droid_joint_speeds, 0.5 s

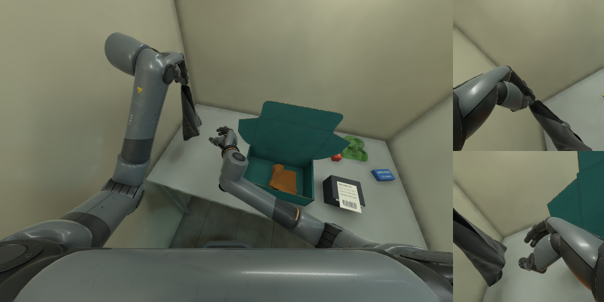R joints 12 19 -54 105 -37 -55 138, 558 46 192, 56 68 -47, 78 -63 0, 36, tips 17 21 123, 26 73 124, 6 73 125, -15 73 121. L joints 34 18 -9 116 17 -86 16, 640 154 392, 34 -10 -94, -91 21 -35, 0, tips 15 -45 123, 24 -49 125, 6 -49 125, -13 -48 121. Torso joints 760. Base. Head 0 54. Camera 123 0 685, 58 0 -81, 0 -100 0

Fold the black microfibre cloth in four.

[0.00, 0.00, 0.00, 0.00, 0.00, 0.00, 0.00, 0.62, 0.000, 0.000, 0.000, 0.000, 0.000, 0.000, 0.000, 0.000, 0.000, 0.000, 0.000, 0.000, 0.00, 0.00, 0.00, 0.00, 0.00, 0.00, 0.00, 1.00, 0.000, 0.000, 0.000, 0.000, 0.000, 0.000, 0.000, 0.000, 0.000, 0.000, 0.000, 0.000, 0.000, 0.000, 0.000, 0.000, 0.00, 0.00]
